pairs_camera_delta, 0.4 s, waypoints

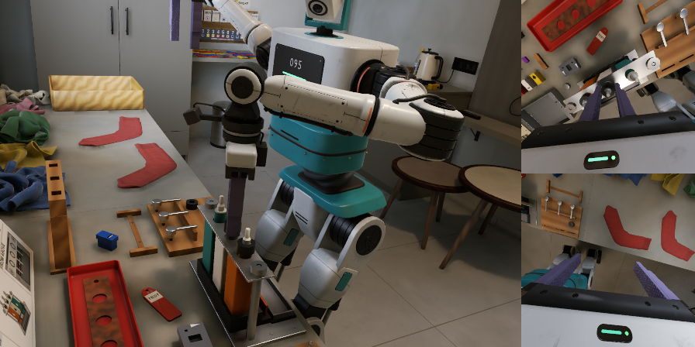R -213 -372 1217, -10 91 40, -53 -39 75, 128. L -50 91 798, -11 91 40, -7 -40 91, 31. Base. Camera 1362, 10 -91 -40

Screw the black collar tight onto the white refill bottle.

L: position x=+0 y=+0 z=+0 rotation rx=+0.0 ry=-0.1 rz=+0.0 grip=+15 | base forward=+0 left=+0 turn_left=+0.0
